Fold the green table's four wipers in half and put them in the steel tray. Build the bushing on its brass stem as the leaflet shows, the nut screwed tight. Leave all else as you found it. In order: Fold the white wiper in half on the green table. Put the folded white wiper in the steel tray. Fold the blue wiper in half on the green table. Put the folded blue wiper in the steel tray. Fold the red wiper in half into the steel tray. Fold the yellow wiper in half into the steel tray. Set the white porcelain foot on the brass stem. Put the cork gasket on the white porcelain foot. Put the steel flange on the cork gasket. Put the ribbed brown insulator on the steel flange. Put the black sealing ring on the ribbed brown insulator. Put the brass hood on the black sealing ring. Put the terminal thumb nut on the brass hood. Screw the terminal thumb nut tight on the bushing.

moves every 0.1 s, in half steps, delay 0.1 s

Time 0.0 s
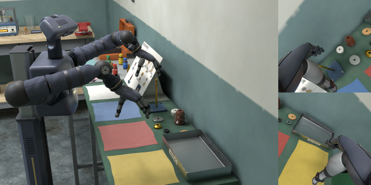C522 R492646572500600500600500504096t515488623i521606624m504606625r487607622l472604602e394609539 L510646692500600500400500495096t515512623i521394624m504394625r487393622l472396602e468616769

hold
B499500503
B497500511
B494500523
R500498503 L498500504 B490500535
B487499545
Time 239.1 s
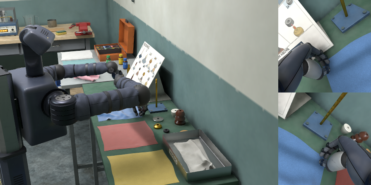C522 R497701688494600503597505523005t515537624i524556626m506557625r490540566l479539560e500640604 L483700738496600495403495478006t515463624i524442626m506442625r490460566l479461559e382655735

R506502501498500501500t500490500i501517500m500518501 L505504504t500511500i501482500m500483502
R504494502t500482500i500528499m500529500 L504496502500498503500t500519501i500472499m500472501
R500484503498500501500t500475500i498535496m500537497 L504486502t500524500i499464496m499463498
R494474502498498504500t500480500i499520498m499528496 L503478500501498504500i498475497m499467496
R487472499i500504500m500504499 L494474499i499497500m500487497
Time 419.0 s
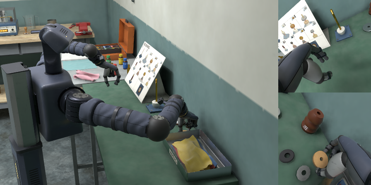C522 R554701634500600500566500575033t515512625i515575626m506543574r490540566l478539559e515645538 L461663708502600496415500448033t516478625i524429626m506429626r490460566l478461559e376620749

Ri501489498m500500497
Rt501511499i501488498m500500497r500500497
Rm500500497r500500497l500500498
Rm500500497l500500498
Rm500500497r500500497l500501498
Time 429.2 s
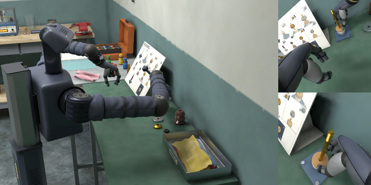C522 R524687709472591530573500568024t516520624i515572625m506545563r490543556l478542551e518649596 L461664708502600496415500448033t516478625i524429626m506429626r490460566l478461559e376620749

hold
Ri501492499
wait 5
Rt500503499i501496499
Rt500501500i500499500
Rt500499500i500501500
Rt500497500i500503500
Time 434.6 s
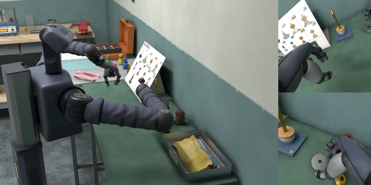C522 R523695672491592538597500524046t515505624i515589625m506543574r490540566l478539559e521652569 L461663708502600496415500448033t516478625i524429626m506429626r490460566l478461559e376620749

R499506498
hold
hold
R500502500t500502500i501499500
R498504501t500507500i501495500r500500499
R498510501t499502500i500498500r499500500
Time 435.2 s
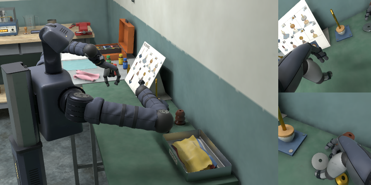C522 R523697672491592538597500523045t515506624i515588625m506543574r490540566l478539559e521653569 L461663708502600496415500448033t516478625i524429626m506429626r490460566l478461559e376620749

R498512501r499500500
R499514498r500500501
R497514500
R498510501
R498506501
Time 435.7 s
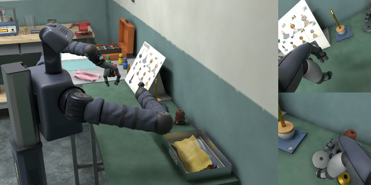C522 R523700672491592538597500523043t514507624i515586625m506543574r490540566l478539559e521655569 L461663708502600496415500448033t516478625i524429626m506429626r490460566l478461559e376620749

R500504500
hold
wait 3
R500502500
hold
R499504498
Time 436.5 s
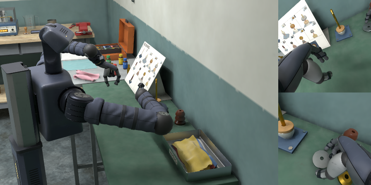C522 R523701673491592538597500523043t514507624i515586625m506543574r490540566l478539559e521656569 L461663708502600496415500448033t516478625i524429626m506429626r490460566l478461559e376620749

hold
Rt500500501
Rt500499501
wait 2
Rt500502500i500495500
hold
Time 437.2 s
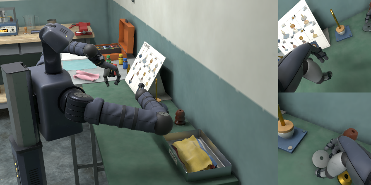C522 R523701672491592538597500523042t515508625i515586625m506543574r490540566l478539559e521656569 L461663708502600496415500448033t516478625i524429626m506429626r490460566l478461559e376620749

Ri500495500
Rt500503500i500495500
Ri500499500
hold
Ri500501500
hold
R501504502t499504500
hold
Rt500504500
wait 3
Rt500503500i501496500r500500499
Rt500508500i501492500m500500498r500500498l501500499
Rt500513499i501487499m500500497r500500497l501500497
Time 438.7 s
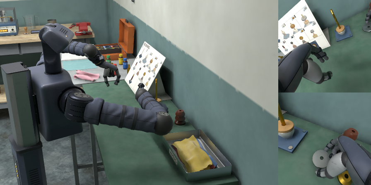C522 R522701672491592538597500523039t515509625i515581625m506543574r490540566l478539559e521656569 L461663708502600496415500448033t516478625i524429626m506429626r490460566l478461559e376620749

Rt500515498i501486498m500500497r500500497
Rt500517498i501486498m500500497r500500497
Rt500517498i501486498m500500497r500500497l500500498
Rm500500497r500500497l500500498
Rm500500497r500500497l500501498
Rm500500497r500500497l501501498
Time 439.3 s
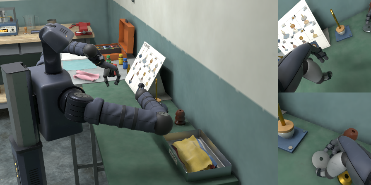C522 R522701672491592538597500523035t515511624i515577625m506543568r490540561l479540555e521656569 L461663708502600496415500448033t516478625i524429626m506429626r490460566l478461559e376620749

hold
Ri502486498m500500497r500501498l500501498
R500502500
R500498500
R501492502m500501499r500501499l500501499
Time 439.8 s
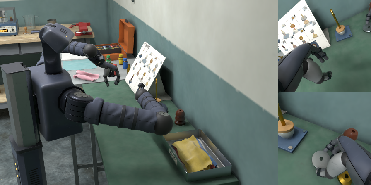C522 R522701672491592538597500523034t515511624i515577625m506543564r490541558l479541552e521656569 L461663708502600496415500448033t516478625i524429626m506429626r490460566l478461559e376620749

R501488502
R500490500t501511499i500492499r499501499
R500492500m500500501r499501500l500499501
R501492502m500500503r500500502l500499502
Rt500505500i500497500l501499502
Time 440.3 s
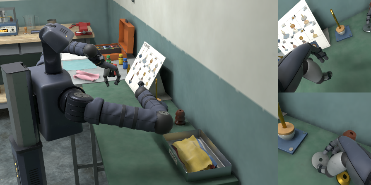C522 R523698672491592538597500523018t515523623i516567624m506544564r490542557l478542552e521655569 L461663708502600496415500448033t516478625i524429626m506429626r490460566l478461559e376620749

Rt500497501i500504501m500499505r500499504l501499504
Rt500502501i500499501m500499509r500499508l501498507
Rt499502501i499499501r500499507
R500500500t500504500
Rt500505500i500496500
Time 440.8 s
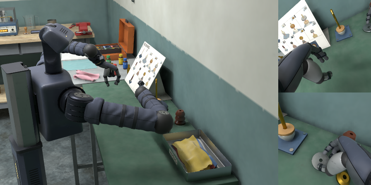C522 R523698673491592538597500523016t515524624i515567625m506543573r490540565l479539559e521655569 L461663708502600496415500448033t516478625i524429626m506429626r490460566l478461559e376620749

Rt500505500i500495500
Ri501495500
Rt500504500i501495500
Rt500504500i501495500
Rt500504500i500495500
